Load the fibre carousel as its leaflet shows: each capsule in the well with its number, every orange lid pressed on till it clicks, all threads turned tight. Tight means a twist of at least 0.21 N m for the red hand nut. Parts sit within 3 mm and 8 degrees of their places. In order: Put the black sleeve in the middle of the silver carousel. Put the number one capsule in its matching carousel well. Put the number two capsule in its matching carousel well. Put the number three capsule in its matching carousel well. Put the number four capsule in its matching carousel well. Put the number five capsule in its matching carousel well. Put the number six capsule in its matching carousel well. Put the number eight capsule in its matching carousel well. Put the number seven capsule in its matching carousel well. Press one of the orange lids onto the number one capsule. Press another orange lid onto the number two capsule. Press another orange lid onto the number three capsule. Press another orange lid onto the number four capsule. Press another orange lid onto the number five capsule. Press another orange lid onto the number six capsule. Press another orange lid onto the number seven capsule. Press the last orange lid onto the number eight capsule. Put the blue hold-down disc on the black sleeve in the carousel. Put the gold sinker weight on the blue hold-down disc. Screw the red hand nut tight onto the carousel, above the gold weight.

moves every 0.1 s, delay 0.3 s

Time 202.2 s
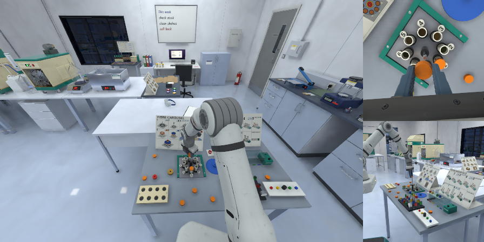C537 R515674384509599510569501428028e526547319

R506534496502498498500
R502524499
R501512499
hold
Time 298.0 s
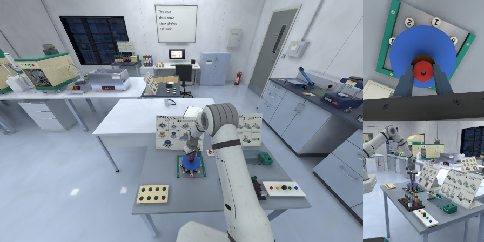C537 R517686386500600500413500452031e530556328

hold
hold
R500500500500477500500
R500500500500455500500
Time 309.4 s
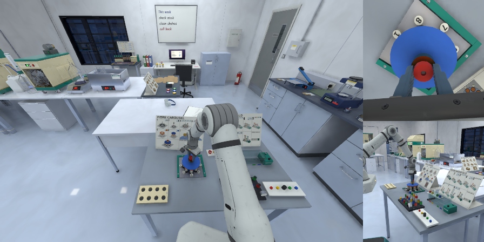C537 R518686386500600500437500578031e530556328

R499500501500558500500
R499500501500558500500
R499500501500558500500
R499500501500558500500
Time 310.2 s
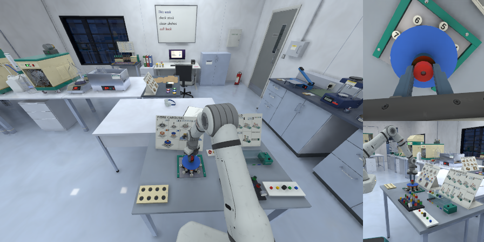C537 R518686386500600500580500559031e530556328

R500500502500558499500
R500500502500558499500
R501500502500558499500
R501500502500557499500
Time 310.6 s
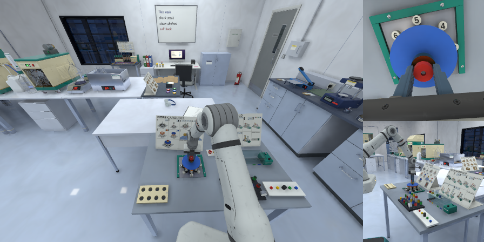C537 R518686386500600500599500483031e530556328

R501500502500557499500
R501500501500558499500
R501500501500558499500
R502500501500558499500
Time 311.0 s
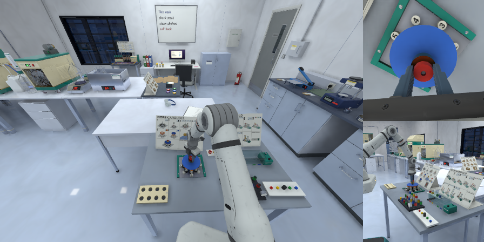C537 R517686386499600500556500417031e530556328

R502500501500558499500
R502500500499557499500
R501500500499557499500
R501500500499554499510
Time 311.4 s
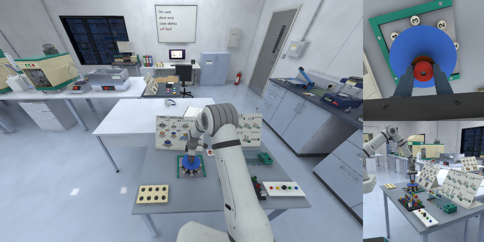C537 R517686386499600500479500402031e530556328

R501500500500535500508
R501500500500514500500
hold
hold
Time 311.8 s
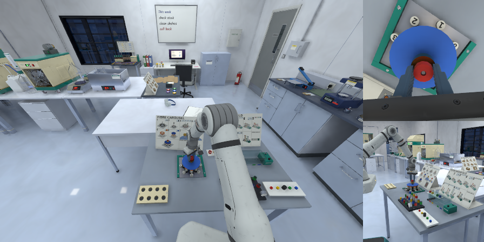C537 R517686386500600500416500446031e530556328

hold
R500499499500478500500
R500499499500455500500
R500500500500444500500
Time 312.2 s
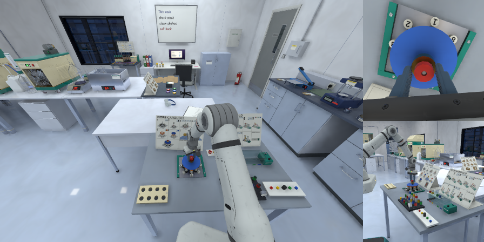C537 R518686386500600500410500457039e530556328

R500500500500443500500
R500500500500443500500
R500499500500443500500
R500500500500443500500
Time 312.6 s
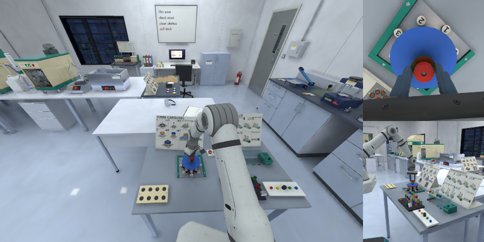C537 R518686386500600500441500419039e530556328

R500500500500443500500
R500500499500443500500
R500499500499443500500
R500500500499443500500
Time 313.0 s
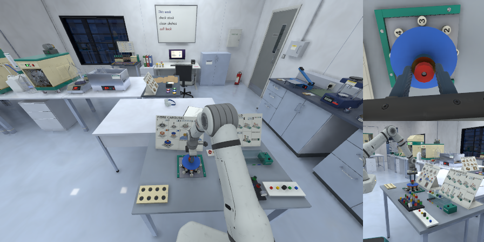C537 R518686386500600500517500402039e530556328

R500500500500443501500
R500500499500443501500
R500499500500443500500
R500500500500443500500
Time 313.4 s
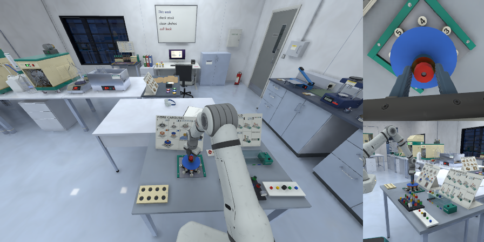C537 R518686386500600500583500444039e530556328

R500500500500443500500
R500500500500443500500
R500499500500443500500
R500500500500443500500
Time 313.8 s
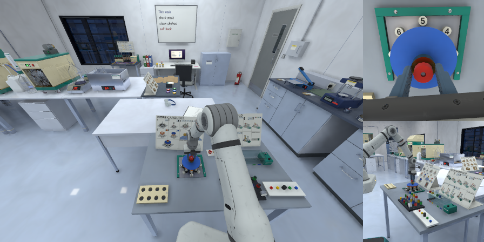C537 R518686386500600500598500521039e530556328

R500500500500443500500
R500500499500443500500
R500500499500443500500
R500499500500443500500
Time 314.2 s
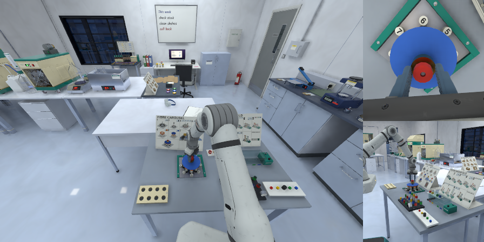C537 R518686386500600500553500585039e530556328

R500499500500443500500
R500500500500443501500
R500500500500446501500
R500500500500465500500
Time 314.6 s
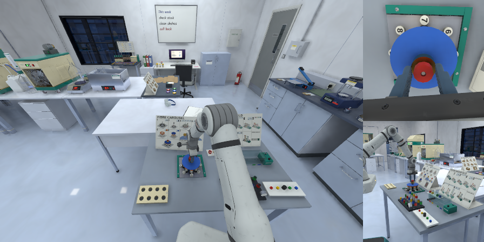C537 R518686386500600500475500597039e530556328

R500500500500486500500
hold
R500499500500500500479
R500499500
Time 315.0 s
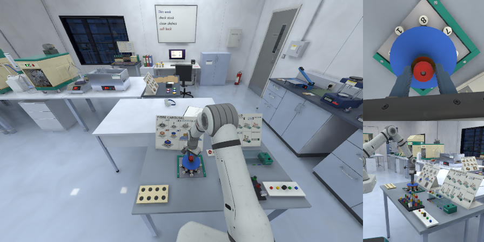C537 R518686386500600500419500558039e530556328

hold
hold
hold
hold
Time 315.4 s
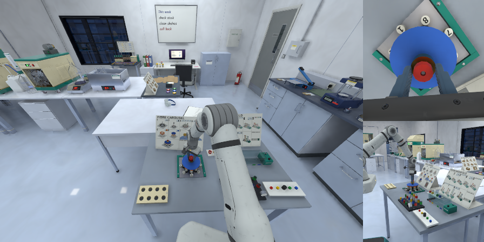C537 R518686386500600500417500556035e530556328

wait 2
R500500500500523500500
R500500500500546500500
R500500500500558500500
R500500500500558500500
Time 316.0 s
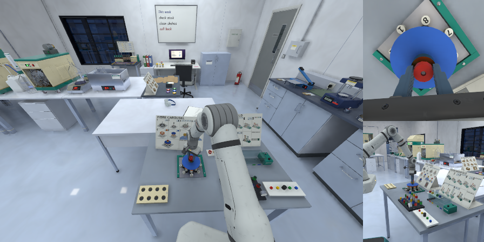C537 R518686386500600500418500557031e530556328

R500500500500559499500
R500500500500559499500
R500500501500559500500
R500500501500558500500
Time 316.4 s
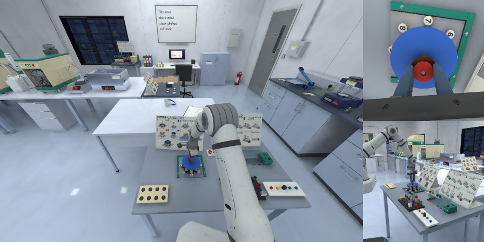C537 R518686386500600500475500597031e530556328

R500500501500558500500
R500500501500558500500
R500500501500559499500
R500500501500559499500
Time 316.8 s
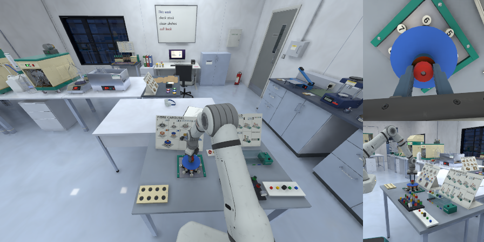C537 R518686386500600500562500578031e530556328

R500500501500559500500
R500500501500559500500
R500500501500558499500
R500500501500558499500
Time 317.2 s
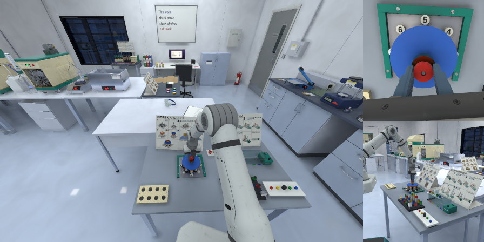C537 R518686386500600500600500507031e530556328

R501500501500559499500
R501500501500557499500
R501500501500548499500
R501500501500538499500
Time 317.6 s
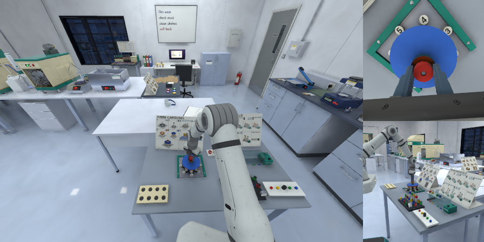C537 R517686386500600500573500432031e530556328

R501500501500532499500
R501500501500531499500
R501500501500531499500
R501500501500531500500
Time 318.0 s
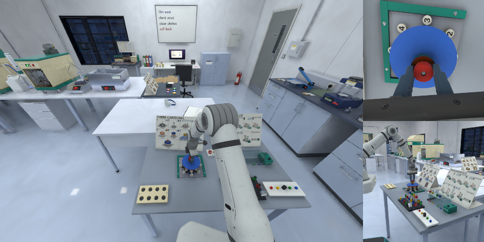C537 R517686386500600500517500402031e530556328

R501500501500531500500
R501500500500529500500
R500500500500519500500
R500500501500508500500
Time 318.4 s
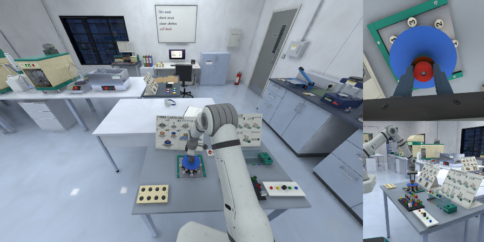C537 R518686386500600500475500403031e530556328

hold
hold
R500500500500500500500
hold
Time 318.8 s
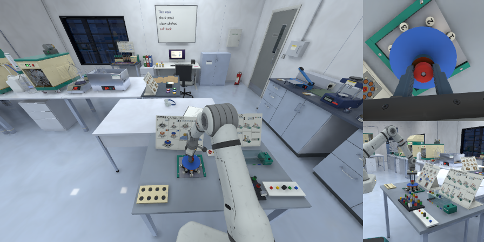C537 R518686386500600500454500411030e530556328

hold
hold
R500500500500500500510
R500500500500500500509
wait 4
